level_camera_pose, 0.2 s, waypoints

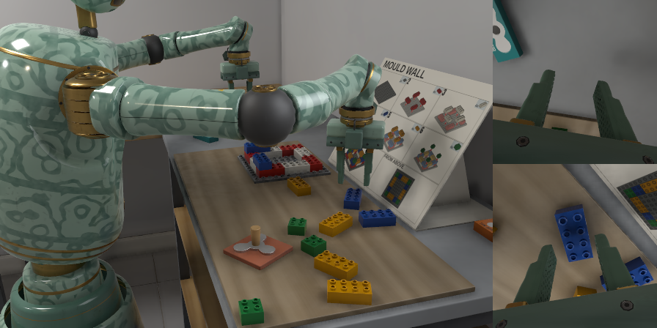R 210 392 976, 0 100 0, 95 0 -30, 41. L -28 347 1522, 1 100 -1, 97 -1 22, 41. Base. Camera 459, -1 34 94, 100 3 0
R553598494500600500595500470041 L493587630501600499597499522041 B500500500

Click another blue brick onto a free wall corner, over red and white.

R553601494
